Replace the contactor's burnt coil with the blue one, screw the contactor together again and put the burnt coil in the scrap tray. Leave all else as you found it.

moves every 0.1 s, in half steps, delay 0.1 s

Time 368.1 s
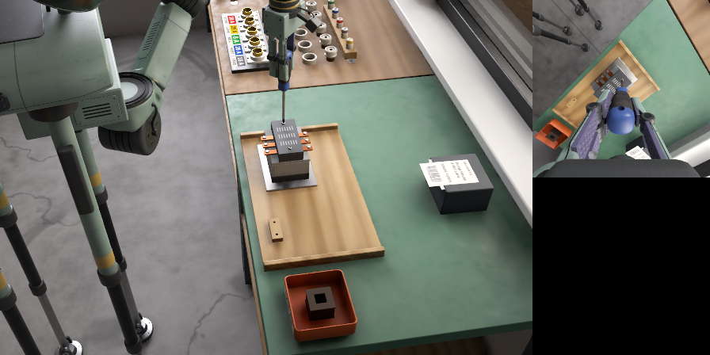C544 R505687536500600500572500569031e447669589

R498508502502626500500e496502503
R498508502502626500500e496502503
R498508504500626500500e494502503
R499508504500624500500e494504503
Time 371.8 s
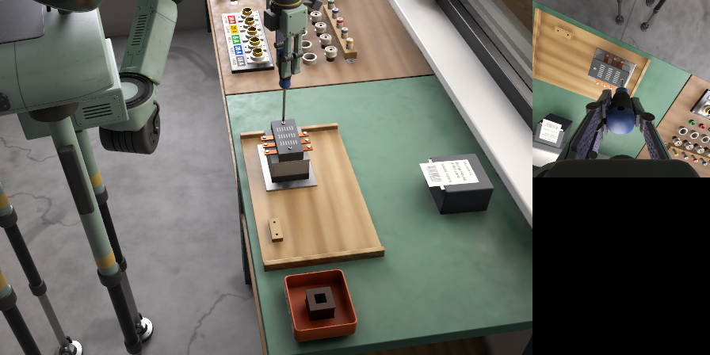C544 R507686537500600500432500573031e437658584

R498500504500374500500e496500501
R498500502500382500500e496500501
R498500502500426500500e498502502
R498500502500470500500
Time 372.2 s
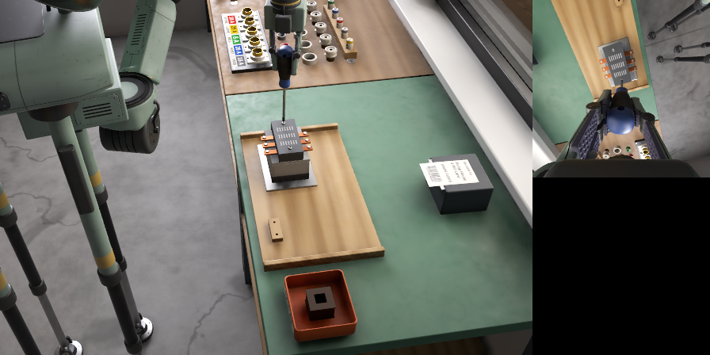C544 R506686538500600500400500497031e436658585

R500498500
hold
R500500500500500500500
R500504500e505510507
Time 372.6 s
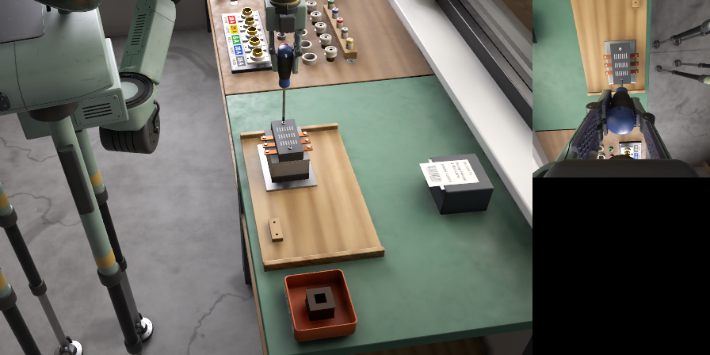C544 R506685538500600500400500492031e436658585

R500508500500502500500e511518511
R500510498500522500500e518526514
R502508498500548500500
R502504498500580500500
